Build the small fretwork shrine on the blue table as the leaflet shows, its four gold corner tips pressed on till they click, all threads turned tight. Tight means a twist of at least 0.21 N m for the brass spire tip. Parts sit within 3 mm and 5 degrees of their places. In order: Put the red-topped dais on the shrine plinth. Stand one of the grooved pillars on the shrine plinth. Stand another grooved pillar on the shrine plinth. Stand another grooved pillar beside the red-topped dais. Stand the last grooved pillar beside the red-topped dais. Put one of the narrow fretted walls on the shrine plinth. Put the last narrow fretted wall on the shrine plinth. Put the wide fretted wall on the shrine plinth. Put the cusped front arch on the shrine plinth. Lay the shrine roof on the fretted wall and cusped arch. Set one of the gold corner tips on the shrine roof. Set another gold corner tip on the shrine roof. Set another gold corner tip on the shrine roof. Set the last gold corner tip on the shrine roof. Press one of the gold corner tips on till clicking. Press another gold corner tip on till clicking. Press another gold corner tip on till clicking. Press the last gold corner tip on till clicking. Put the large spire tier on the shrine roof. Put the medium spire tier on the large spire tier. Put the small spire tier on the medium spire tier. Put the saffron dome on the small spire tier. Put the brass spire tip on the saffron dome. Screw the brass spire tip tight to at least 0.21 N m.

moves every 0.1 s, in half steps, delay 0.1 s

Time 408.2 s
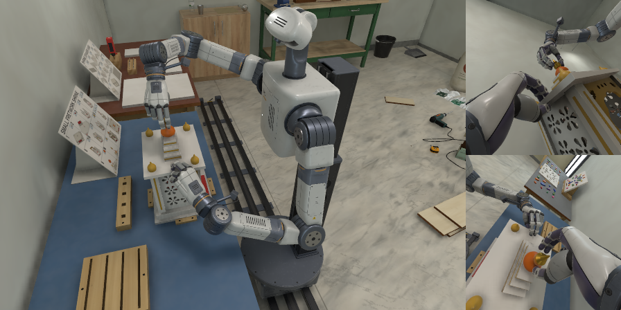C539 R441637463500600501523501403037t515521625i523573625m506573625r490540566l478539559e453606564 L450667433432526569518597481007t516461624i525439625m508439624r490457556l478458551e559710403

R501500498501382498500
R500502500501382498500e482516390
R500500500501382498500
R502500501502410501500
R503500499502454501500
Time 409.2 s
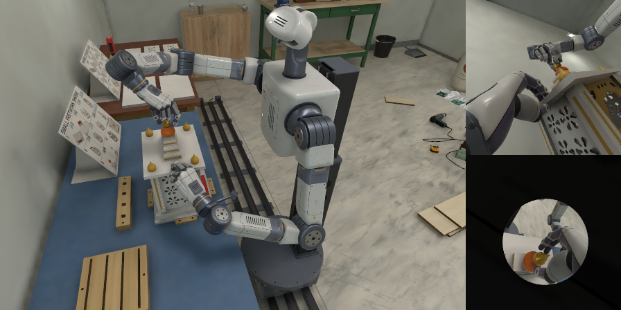C539 R441637463500600500598500479031t515524625i523571625m506570625r490540566l478539559e448613534 L450667433432526569518597481007t516461624i525439625m508439624r490457556l478458551e559709403

Rt500505500i500496500m500495500
Rt500501500i500496500m500495500
R502500501i500496500m500495500
Rt500499499i500495500m500495500
Rt500508498i500499499m500499499
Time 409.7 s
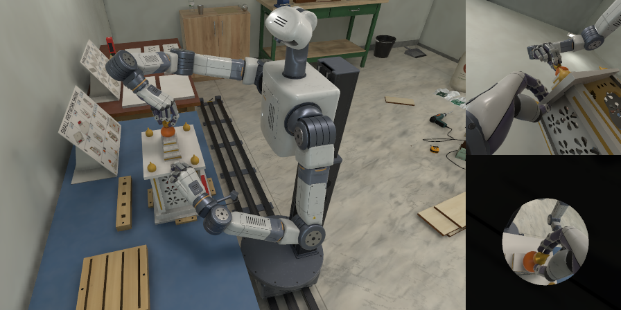C539 R441637463500600500598500479023t515526625i523566625m506564625r490540566l478539559e448613534 L450667433432526569518597481007t516461624i525439625m508439624r490457556l478458551e559709403

Rt501516496i500497499m500496498r500500498l501501498
Rt502523493i499494497m499494496r500500497
Ri499492498m499492497l501501497
Ri499491498r500500497
R502498501500528500500t502519494m500491497r500500497l501500498e500496530
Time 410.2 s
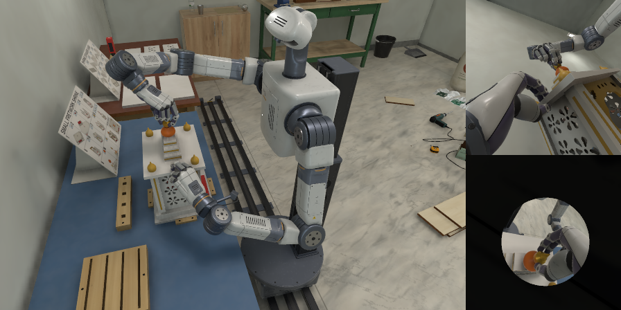C539 R441637463500600500598500479020t515530624i524565625m506564625r490540563l479540557e448613534 L450667433433526569518597481007t516461624i525439625m508439624r490457556l478458551e559709403

R502498501500572500500l500500498
R501498503500604500500r500500497l500500498e506494604
R501498503500618500500
R502498501500620500500t502520494r500501497l500501498e524472606
R503500499497620501500
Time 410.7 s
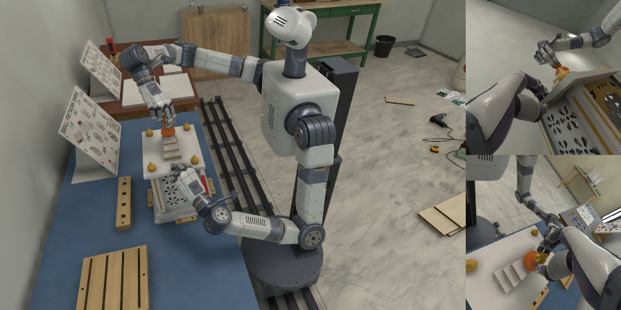C539 R441637464500600501559501419020t515529624i524565625m506563625r490540559l479540554e449611551 L450667433432526569518597481007t516461624i525439625m508439624r490457556l478458551e559709403

R503500499497614501500
R503498499497608501500r500501498l500501498e542428555
R503498499498602499500
R503498499500600500500e542412506
R503498497500600500500t504521493r499501499
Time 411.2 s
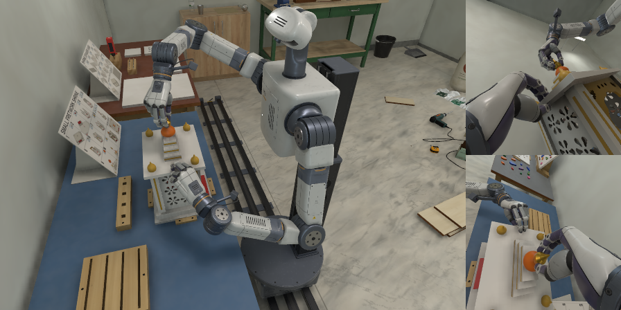C539 R441637464501600500469501405020t514529624i524564625m506563625r490542556l478542551e458597568 L450667433432526569518597482007t516461624i525439625m508439624r490457556l478458551e559709403

R501498498499602502500
R501498498499606502500e533416437
R501498498502612501500
R501498496502616501500e532426392
R499498496502618501500
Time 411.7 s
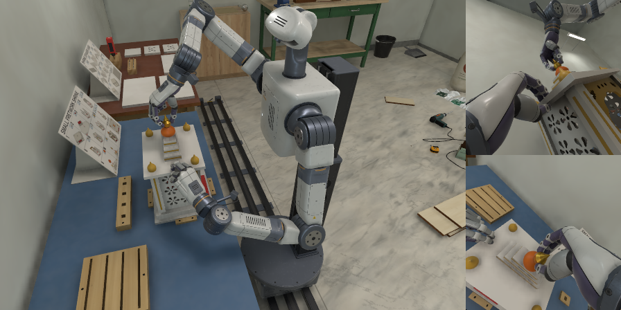C539 R441637464501600500405501467019t514529624i524564625m506563625r489542556l478542551e466577557 L450667433432526569518597481007t516461624i525439625m508439624r490457556l478458551e559709403

R499498497502618501500e529458377
R501498498502620501500t505520494i498492497r500501500
R501498498502620501500
R501500498503620499500e513506392
R501498498503618499500
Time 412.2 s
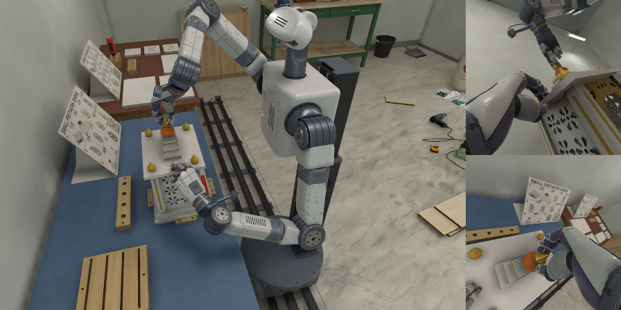C539 R441637463500600499423501564020t515529624i524565625m506563625r490543556l478542551e472568530 L450667433432526569518597482007t516461624i525439625m508439624r490457556l478458551e559709403

R501498498503586499500e495526437
R501498498503542499500
hold
R502498501
hold
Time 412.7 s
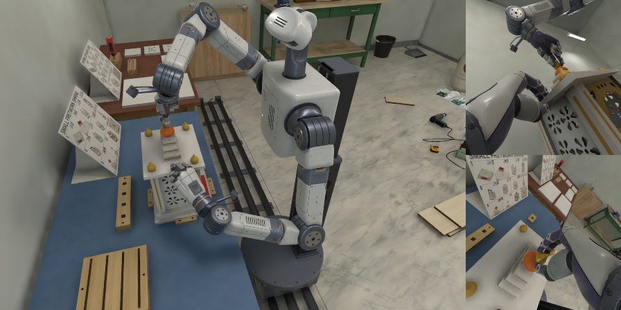C539 R441637463500600500463500593020t515530624i524565625m506563625r490543556l478542551e472572517 L450667433432526569518597482007t516461624i525439625m508439624r490457556l478458551e559710403

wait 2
Rt503517495
Rt501508498i499496499m500496498
Rt500499500i500501500m500501500e490508505
Rt500497500i500503500m500503500
R500500500t500496500i500504500m500504500
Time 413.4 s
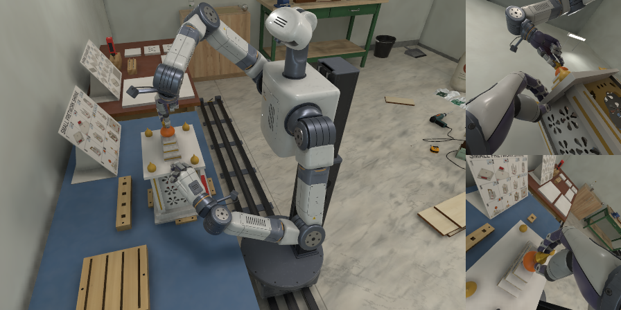C539 R441637463500600500462500593021t515529624i523566625m506564625r490543556l478542551e472572517 L450667433432526569518597481007t516461624i525439625m508439624r490457556l478458551e559710403

Rt500492500i500508500m500508500r500499502l500499501
Ri500505500m500508500r500500504l500500503
Rt500496500i500502500m500505500r500499504l500499504
Rm500501500r501497504l501497504
Rr500497504l501498505
